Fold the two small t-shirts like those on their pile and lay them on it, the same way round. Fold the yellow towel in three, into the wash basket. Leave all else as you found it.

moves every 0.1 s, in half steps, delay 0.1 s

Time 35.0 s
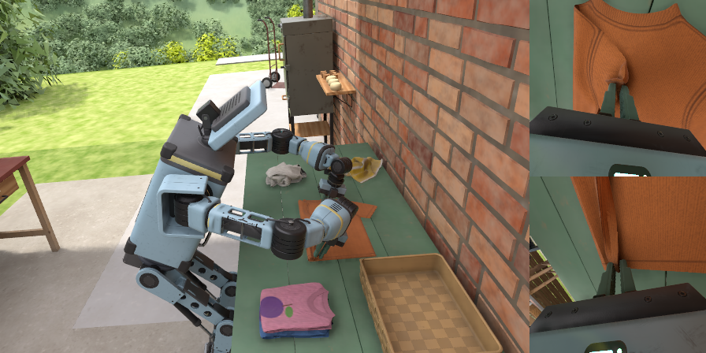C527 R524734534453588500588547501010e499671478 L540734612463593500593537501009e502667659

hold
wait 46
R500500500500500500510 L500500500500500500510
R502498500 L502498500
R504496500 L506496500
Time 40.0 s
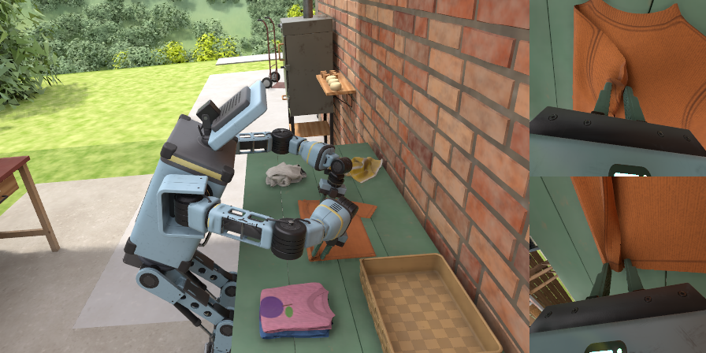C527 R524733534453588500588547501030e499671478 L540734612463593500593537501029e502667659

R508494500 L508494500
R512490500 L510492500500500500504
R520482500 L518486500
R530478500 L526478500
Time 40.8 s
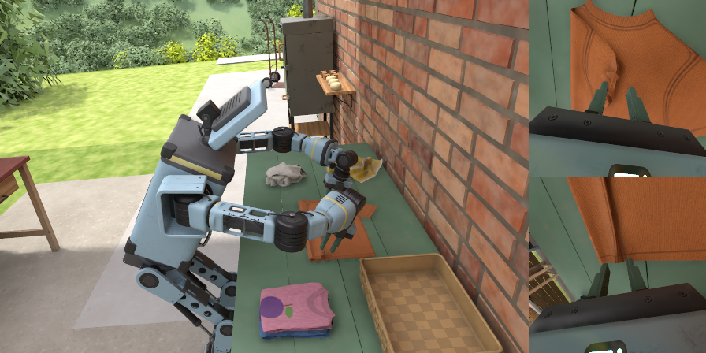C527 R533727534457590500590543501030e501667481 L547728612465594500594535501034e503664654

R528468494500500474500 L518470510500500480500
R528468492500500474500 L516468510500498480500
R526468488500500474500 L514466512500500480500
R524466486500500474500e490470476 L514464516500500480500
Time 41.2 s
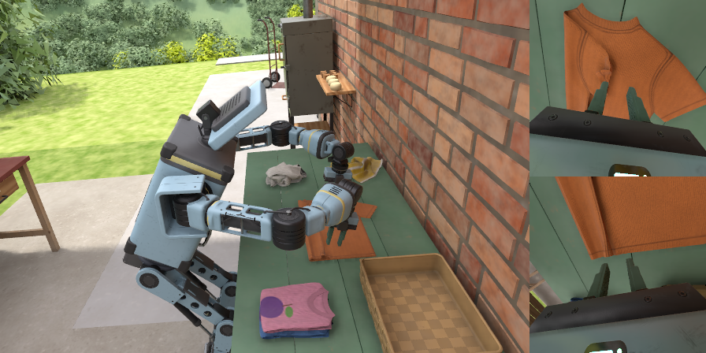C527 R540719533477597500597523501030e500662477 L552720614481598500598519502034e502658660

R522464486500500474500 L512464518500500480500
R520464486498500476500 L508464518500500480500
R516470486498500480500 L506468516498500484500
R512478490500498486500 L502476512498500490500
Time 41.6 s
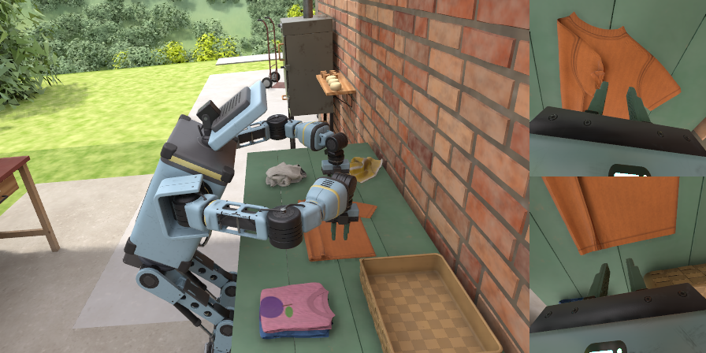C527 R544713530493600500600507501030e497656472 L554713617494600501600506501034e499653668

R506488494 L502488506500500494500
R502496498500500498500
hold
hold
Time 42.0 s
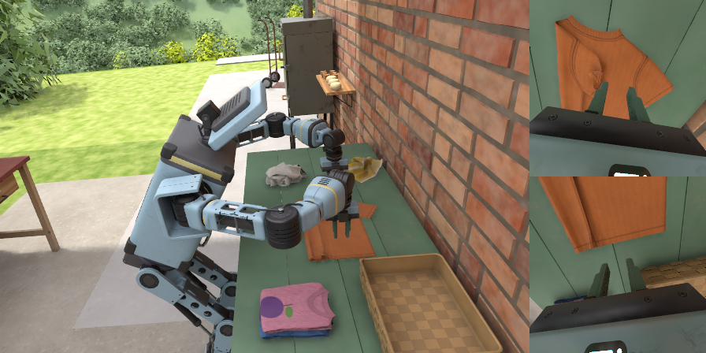C527 R545710529500600500600500502030e496655470 L554710619500600500600500501034e497652671

L484504500e496490508
L468506496500500500496e490492520
L452510493
L442516491500500500495
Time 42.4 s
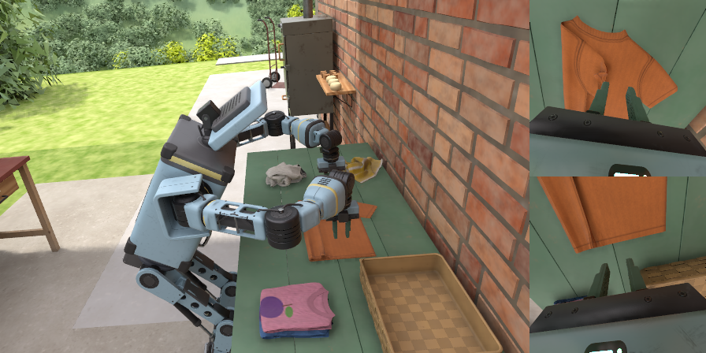C527 R545710529500600500600500502030e496655470 L550711618500600500600500501030e496651673

L442518491
L444524491500500502497
L450528493
L456530493500500500497
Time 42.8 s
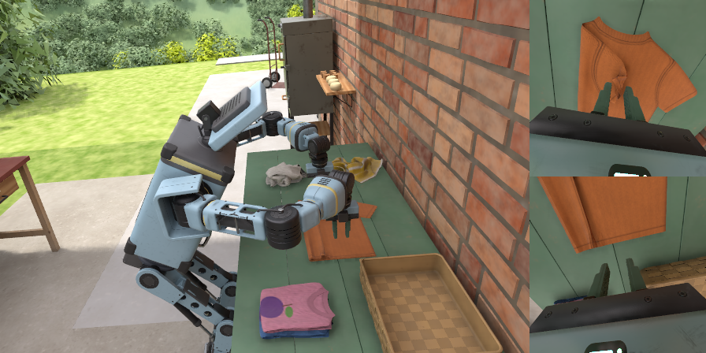C527 R545710529500600500600500502030e496655470 L537715616500600500600500501023e494652679

L462530492e494506510
L470532492500500500496
L478534492
L484538494
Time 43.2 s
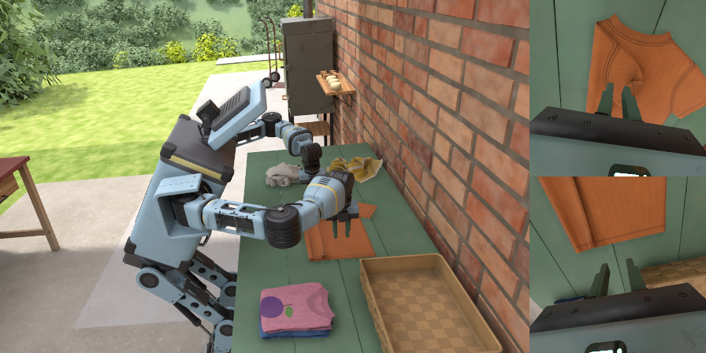C527 R545710529500600500600500501030e496654470 L530722615500600500600500501016e492654682

L490540494
L496546494
L500546494
L504544496
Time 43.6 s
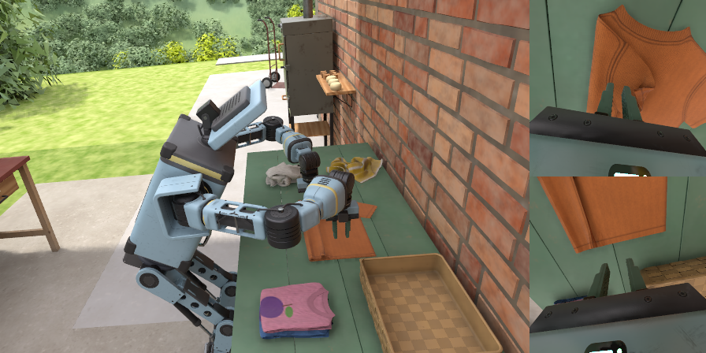C527 R545710529500600500600500501030e496655470 L528731613500600500600500501016e493659681

L516526496
L532508498e510498484
L548498501
L556498503500500500497
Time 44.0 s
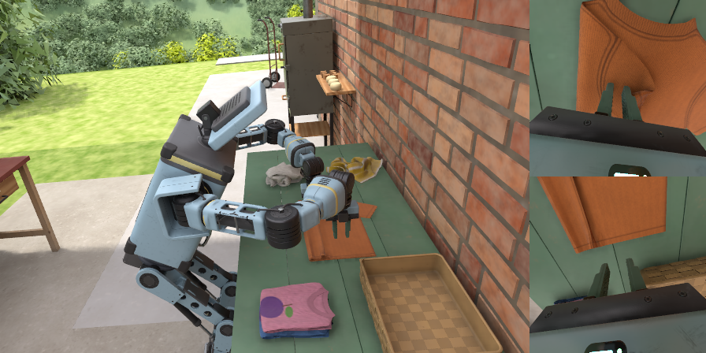C527 R545710529500600500600500502030e496655470 L533736613500600500600500501016e494662678

L556500501
L554500501
L552498501
L550498503500500500503
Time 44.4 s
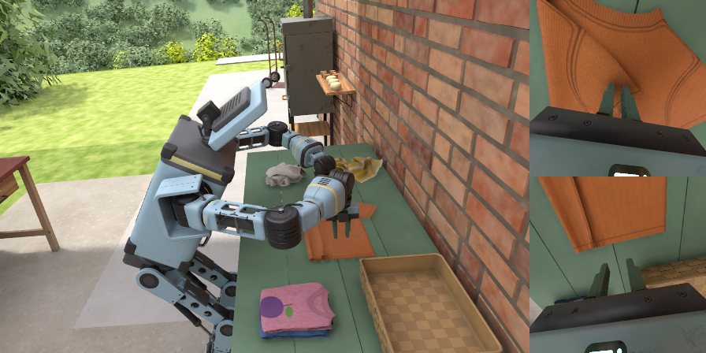C527 R545710529500600500600500502030e496655470 L545736613499600500600501501013e497663673

L546500505
L544498503500500500507
L540490502e510492472
L538480500500500498511
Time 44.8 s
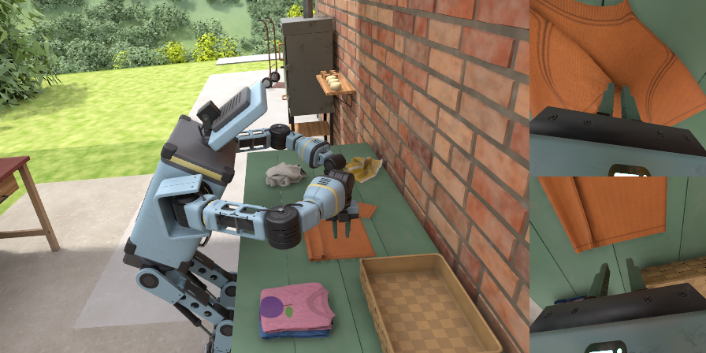C527 R545710529500600500600500502030e496655470 L555735614499600500600501501013e500664666

L536470500
L534464502500500500508
L532454502
L528450502
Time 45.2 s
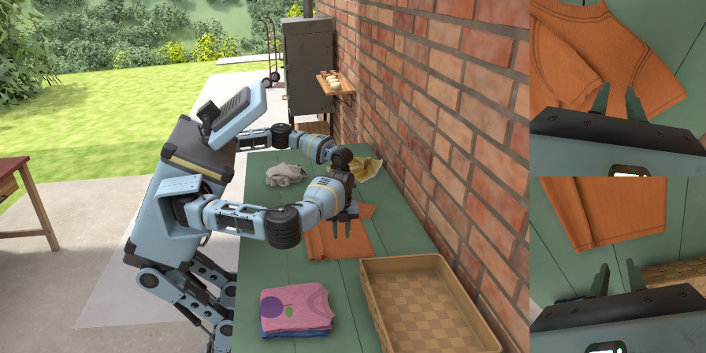C527 R545710529500600500600500501030e496655470 L562728614499600500600501501028e502662661

L520456500
L514468500
L508484500
L502494500500500500503
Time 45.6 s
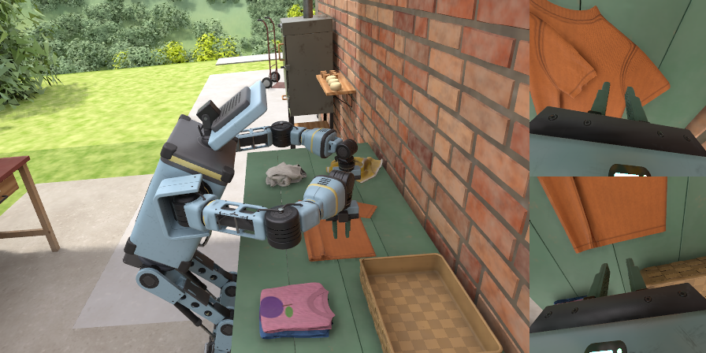C527 R545710529500600500600500502030e496655470 L566720614499600500600501501028e503658657

hold
hold
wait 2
B504499500
B516496499
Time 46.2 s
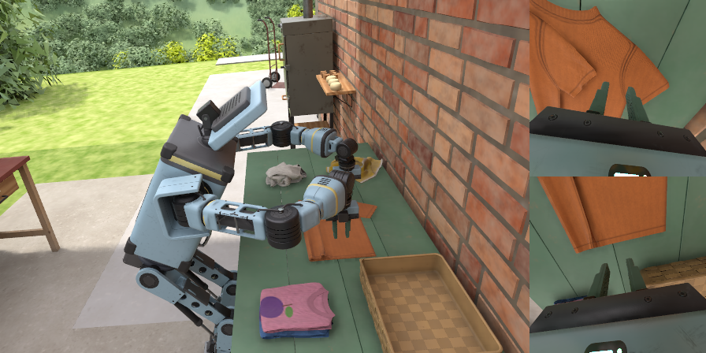C527 R545710529500600500600500502030e496655470 L567720614499600500600501501031e503658657

B531492498
B541489498
B541489498
B532492499
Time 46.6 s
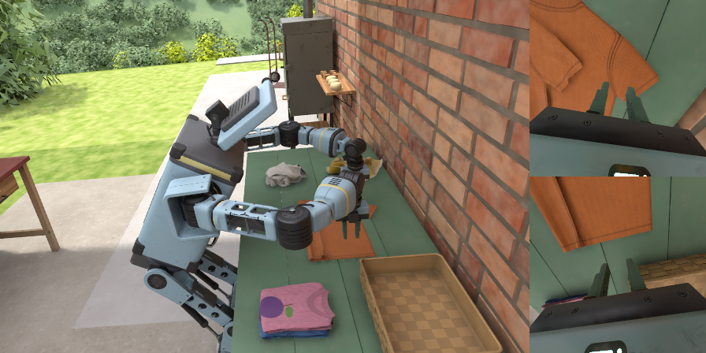C527 R553709526500600500600500501030e506655466 L575719612500600500600500501031e514658654

B515497499
hold
hold
L498498500
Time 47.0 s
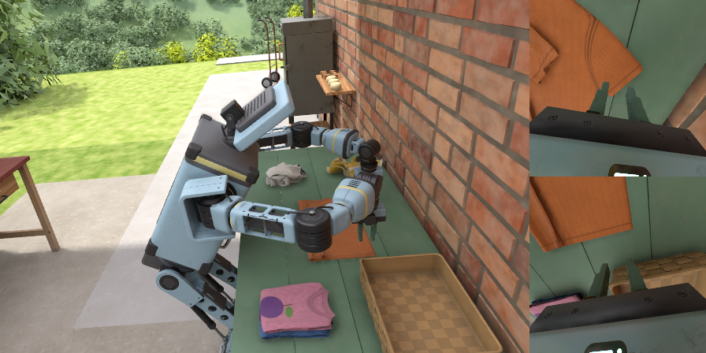C527 R565710523499600500600501501030e515655464 L587720608499600500600501500031e523658651

hold
hold
hold
hold
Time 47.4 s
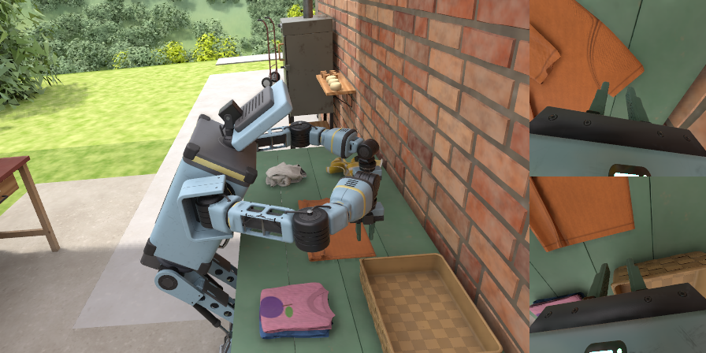C527 R564710523500600500600500501030e514655464 L586720608499600500600501501031e523658652

R504506506 L504502504
R512516514 L510508506
R516526522 L516512510
R520532526 L518516512
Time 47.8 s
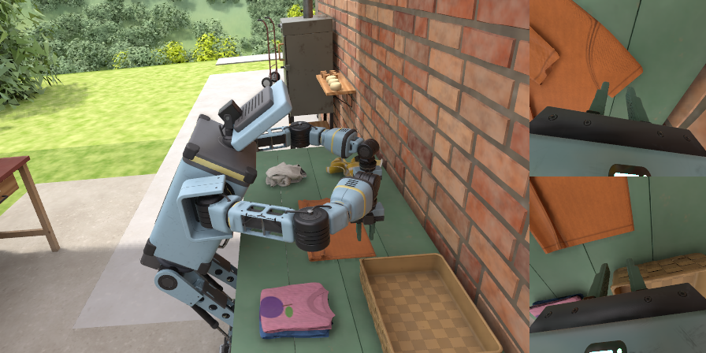C527 R565711524500600500600500501030e515655466 L587720609499600500600501501031e523658651

R518536526 L518518512
R518536522500500498497 L516520510500500498500
R516538520500498498497 L514522508
R514538520 L512524506
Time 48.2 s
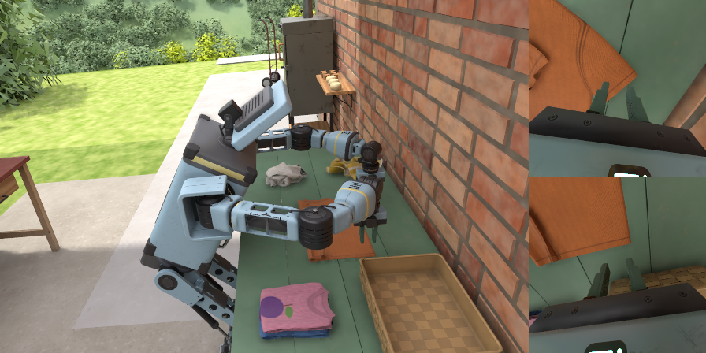C527 R569719530500600500600500501030e519659472 L591724612500600500600500501031e523661648

R512540516500500500500 L510524504
R510542512 L508526502
R508542510 L506528502500498500500
R506542510 L504530500
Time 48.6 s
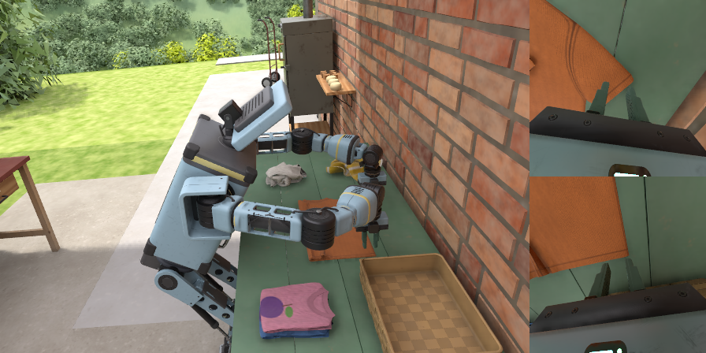C527 R572727533500600500600500501027e520664477 L593730613500600500600500501031e524664645

R504534506 L502526500
R502526504 L500520500
R502512502 L500510500
R500504500
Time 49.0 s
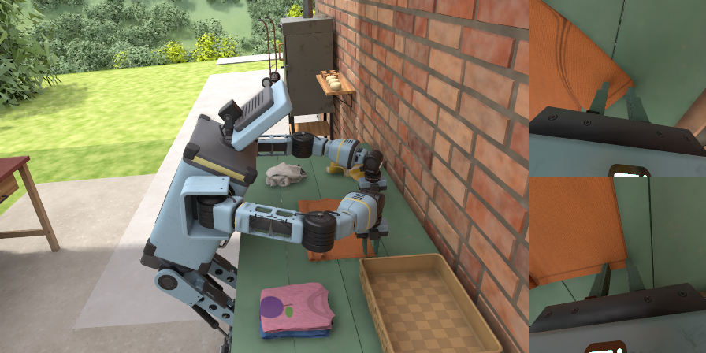C527 R573735535500600500600500501027e521668479 L594735613500600500600500501031e524667643

hold
hold
hold
R500502500 L502502500
R500506500 L502506500
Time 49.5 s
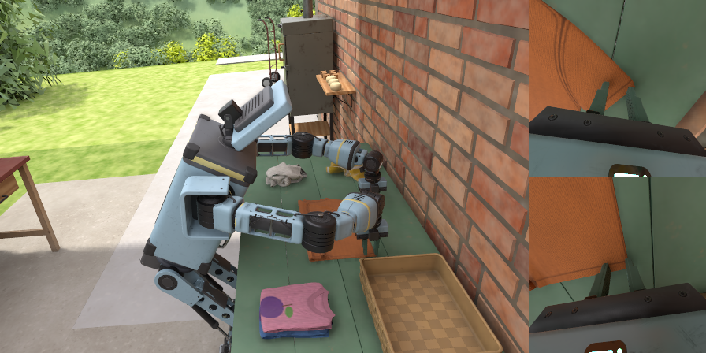C527 R573735535500600500600500501027e521668479 L594736613500600500600500501031e524668643

R500508500 L500508500
R500506500 L500506500
R500506500 L500506500
R500508500 L500508500
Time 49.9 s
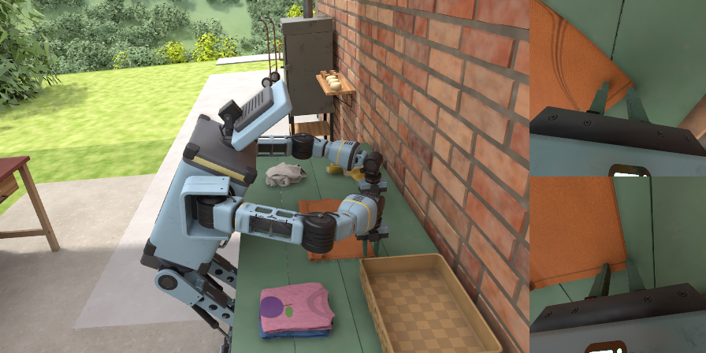C527 R573736535500600500600500501027e521668479 L594737613500600500600500502031e524668643

L500508500
R500508500500500500494 L500508500500500500490
R498508500 L498510500500500500490
R496508500500500500490 L496508500
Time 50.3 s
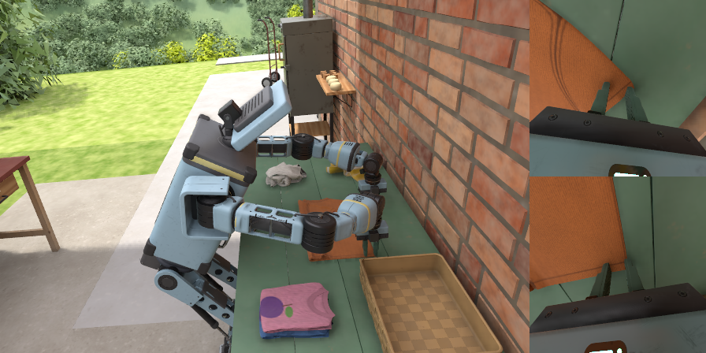C527 R573737535500600500600500501022e521669480 L594738613500600500600500502022e524669642

R496508500500500500496 L494508500500500500497
R496506500500500500497 L494508502500500500490
R494508500 L494508502500500502495
R496508500500500500496 L494508502502500502497
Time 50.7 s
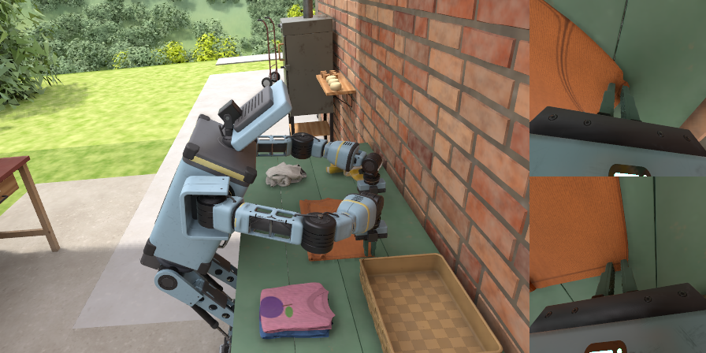C527 R572737535500600500600500501012e521669479 L593738613501600499600499502013e523669645

R494508500 L494508500
R494508500500500500497 L494508502500500500497
R494506498 L494508502
R496508498 L494508502
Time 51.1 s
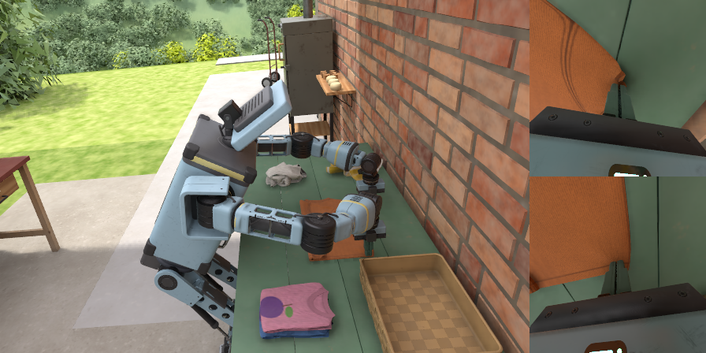C527 R571737535501600500600499501001e521669478 L592738613501600500600499501002e523669646

R496508498 L492508502
R494508498
L496508500
hold
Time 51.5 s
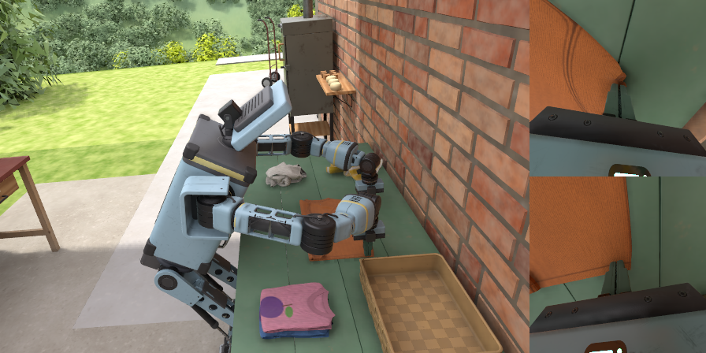C527 R570737535501600500600499501001e520669478 L591738613501600499600499501002e523669648

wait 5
R498496500
R498492500500500504519
R502494500
R504496502500500502523
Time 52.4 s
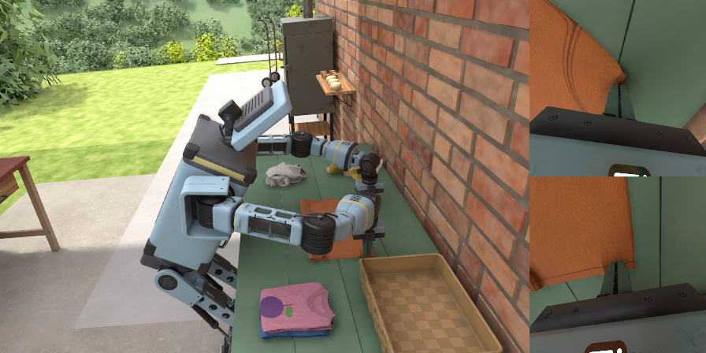C527 R570736535500600500600500501010e520668478 L591738613501600500600499501002e523669648

R506498502
R506502502
R504508502
R502510502
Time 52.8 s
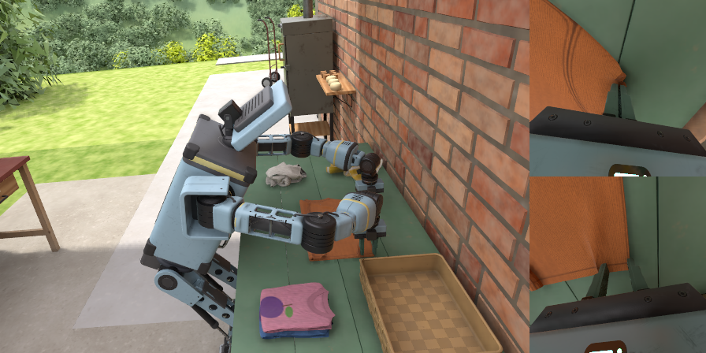C527 R571735535499600500600501501033e521668479 L591738613501600500600499501002e523669648

hold
hold
R500502500
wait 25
R500504500
R500506500
R500508500
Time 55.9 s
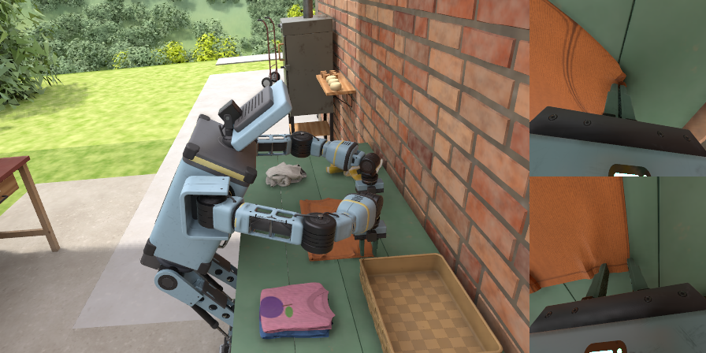C527 R571737536499600500600501501033e521669479 L591738613501600500600499501002e523669648

hold
R500510500
hold
L498510500
R500508500500500500494
hold
R498510500500500498496
hold
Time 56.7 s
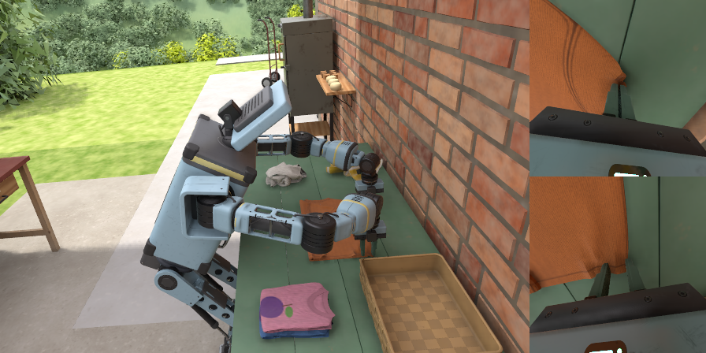C527 R571737536499600500600501501027e521669479 L591738613501600500600499501002e523669648

R498510498500500500496
R496510498
R496508498500500500497
hold
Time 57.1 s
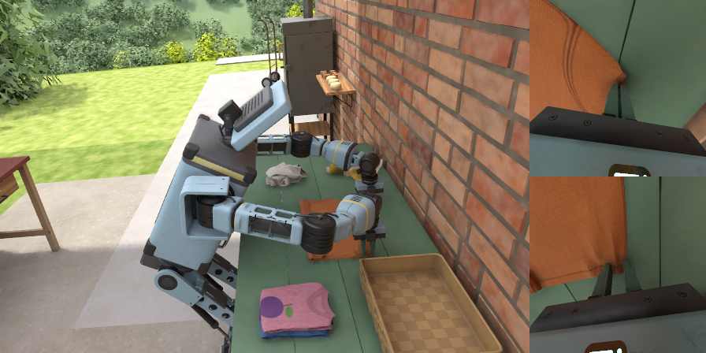C527 R570737536499600500600501501020e521669478 L591738613501600500600499501002e523669648

R498510498498500500496
R496510498
R496510498500500500496
hold
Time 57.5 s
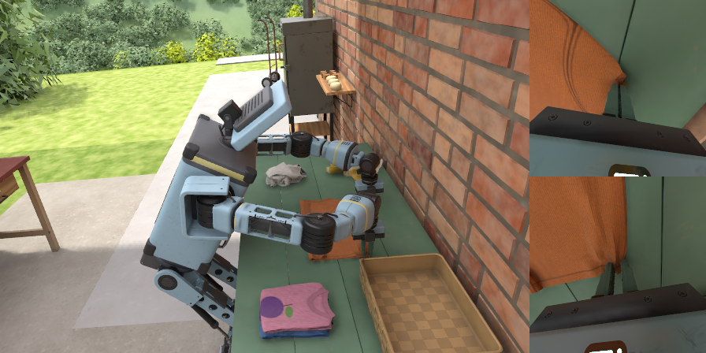C527 R570737536500600500600500502013e520669478 L591738613501600500600499501002e523669648

R498510498500500502497
R496510498
R496510498
R496510498
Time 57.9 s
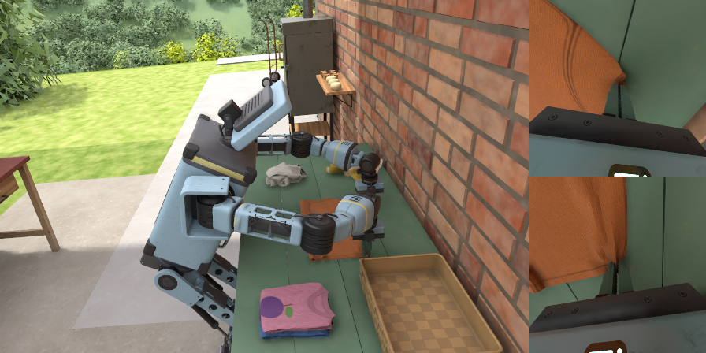C527 R569737536499600500600501502005e520669478 L591738613501600500600499501002e523669648

R494510498
hold
R496510498
R496510498
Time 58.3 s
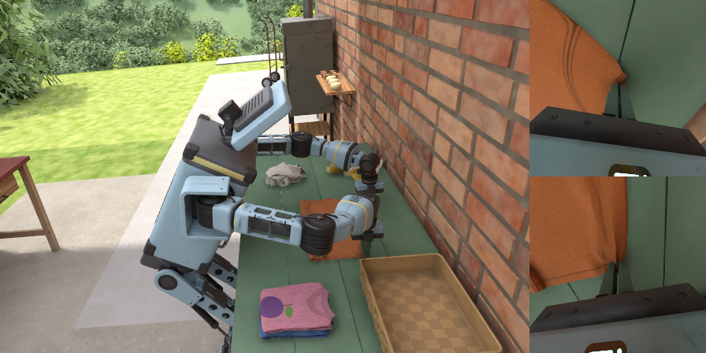C527 R569737536499600500600501502005e520669477 L591738613501600500600499501002e523669648

hold
hold
hold
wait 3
R498504500500500498500 L494496500
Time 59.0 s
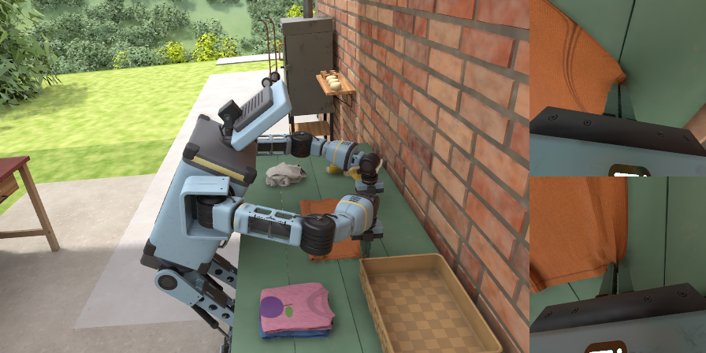C527 R568737536499600500600501502005e520669477 L591738613501600500600499501002e523669648

R496498500500500496500 L488480500502500500500
R496492498500502494500 L484464500502500496500
R494486498500502492500 L478456500500500494500
R494486500500500490500 L474454502500500494500
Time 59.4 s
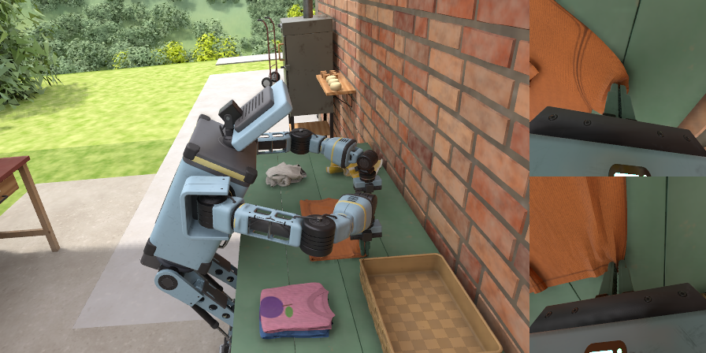C527 R568735535503600500600497501005e520668476 L588732612503600500600497501002e522666652

R494488502500500490500 L472458502500500496500
R494488500500500492500 L470460500500500496500
R494488498500500492500 L466462500500500496500
R494488500500500490500 L462464498500500494500e484472540
